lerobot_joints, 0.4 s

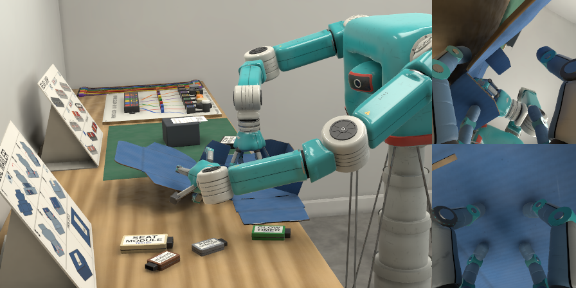R joints 78 18 -78 81 -102 82 145, 439 -2 815, -1 0 -100, -39 92 1, 60, tips 0 -37 123, 37 0 123, 0 37 123, -37 0 123. L joints 53 33 -42 40 -39 75 -30, 587 159 879, 6 -98 -18, 94 0 33, 95, tips 0 55 123, 54 0 123, 0 -54 123, -55 0 124. Torso joints 417. Base. Camera 713 1724 1372, -10 -96 -26, -99 12 -4
{"right_j1.pos": 77.8, "right_j2.pos": 18.2, "right_j3.pos": -78.1, "right_j4.pos": 80.7, "right_j5.pos": -101.7, "right_j6.pos": 82.0, "right_j7.pos": 144.5, "right_grip.pos": 48, "right_thumb_x.pos": 0.0, "right_thumb_y.pos": -36.7, "right_thumb_z.pos": 123.1, "right_index_x.pos": 36.6, "right_index_y.pos": 0.0, "right_index_z.pos": 123.0, "right_middle_x.pos": 0.0, "right_middle_y.pos": 36.8, "right_middle_z.pos": 123.0, "right_ring_x.pos": -36.9, "right_ring_y.pos": 0.0, "right_ring_z.pos": 122.8, "left_j1.pos": 53.3, "left_j2.pos": 32.9, "left_j3.pos": -42.1, "left_j4.pos": 40.4, "left_j5.pos": -39.4, "left_j6.pos": 75.1, "left_j7.pos": -29.6, "left_grip.pos": 76, "left_thumb_x.pos": 0.0, "left_thumb_y.pos": 54.6, "left_thumb_z.pos": 123.4, "left_index_x.pos": 54.4, "left_index_y.pos": 0.0, "left_index_z.pos": 123.4, "left_middle_x.pos": 0.0, "left_middle_y.pos": -54.2, "left_middle_z.pos": 123.2, "left_ring_x.pos": -54.7, "left_ring_y.pos": 0.0, "left_ring_z.pos": 123.5, "t1.pos": 416.9, "forward.pos": 0.0, "left.pos": 0.0, "turn_left.pos": 0.0}

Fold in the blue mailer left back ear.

{"right_j1.pos": 77.1, "right_j2.pos": 17.6, "right_j3.pos": -78.7, "right_j4.pos": 79.2, "right_j5.pos": -101.2, "right_j6.pos": 82.1, "right_j7.pos": 143.5, "right_grip.pos": 47, "right_thumb_x.pos": 0.0, "right_thumb_y.pos": -36.7, "right_thumb_z.pos": 122.8, "right_index_x.pos": 35.4, "right_index_y.pos": 0.0, "right_index_z.pos": 123.3, "right_middle_x.pos": 0.0, "right_middle_y.pos": 36.7, "right_middle_z.pos": 123.6, "right_ring_x.pos": -35.9, "right_ring_y.pos": 0.0, "right_ring_z.pos": 124.3, "left_j1.pos": 47.0, "left_j2.pos": 37.4, "left_j3.pos": -41.1, "left_j4.pos": 59.3, "left_j5.pos": -40.9, "left_j6.pos": 66.4, "left_j7.pos": -29.5, "left_grip.pos": 77, "left_thumb_x.pos": 0.0, "left_thumb_y.pos": 54.7, "left_thumb_z.pos": 123.4, "left_index_x.pos": 54.3, "left_index_y.pos": 0.0, "left_index_z.pos": 123.3, "left_middle_x.pos": 0.0, "left_middle_y.pos": -55.1, "left_middle_z.pos": 123.1, "left_ring_x.pos": -55.1, "left_ring_y.pos": 0.0, "left_ring_z.pos": 123.5, "t1.pos": 416.4, "forward.pos": 0.1, "left.pos": 0.0, "turn_left.pos": 0.0}
